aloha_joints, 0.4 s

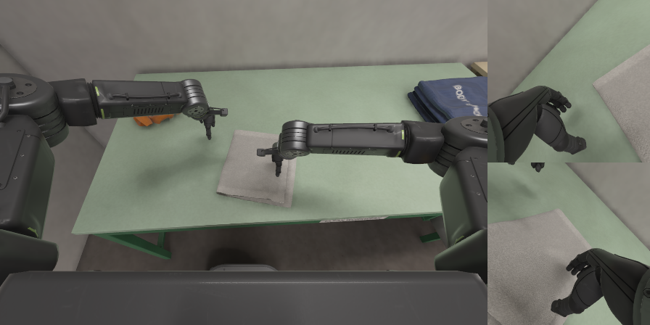R joints 76 40 -102 114 49 -72 84, 454 -108 873, -26 0 -97, 97 0 -26, 55, tips 12 5 104, 17 73 106, 3 73 105, -11 74 102, -23 75 92. L joints 89 31 -111 89 62 -56 71, 582 114 903, -17 0 -99, -99 1 17, 56, tips 12 -5 104, 18 -74 105, 4 -74 105, -11 -74 102, -23 -76 91. Torso joints 754. Base. Head 0 57. Camera 122 -2 1411, 54 0 -84, 0 -100 0
[1.557, 0.539, -1.936, 1.550, 1.083, -0.982, 1.238, 0.69, 0.012, -0.005, 0.104, 0.018, -0.074, 0.105, 0.004, -0.074, 0.105, -0.011, -0.074, 0.102, -0.023, -0.076, 0.091, 1.332, 0.701, -1.775, 1.988, 0.852, -1.257, 1.459, 0.69, 0.012, 0.005, 0.104, 0.017, 0.073, 0.106, 0.003, 0.073, 0.105, -0.011, 0.074, 0.102, -0.023, 0.075, 0.092, 0.754, 0.000, 0.000, 0.000, 0.000, 0.999]

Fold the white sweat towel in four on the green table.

[1.554, 0.537, -1.936, 1.539, 1.088, -0.977, 1.229, 0.69, 0.013, -0.005, 0.104, 0.018, -0.074, 0.105, 0.004, -0.073, 0.105, -0.011, -0.074, 0.102, -0.023, -0.076, 0.092, 1.331, 0.696, -1.775, 1.979, 0.855, -1.255, 1.455, 0.68, 0.013, 0.006, 0.104, 0.017, 0.073, 0.106, 0.003, 0.074, 0.105, -0.010, 0.073, 0.102, -0.023, 0.075, 0.092, 0.754, -0.009, -0.018, 0.057, 0.000, 0.999]
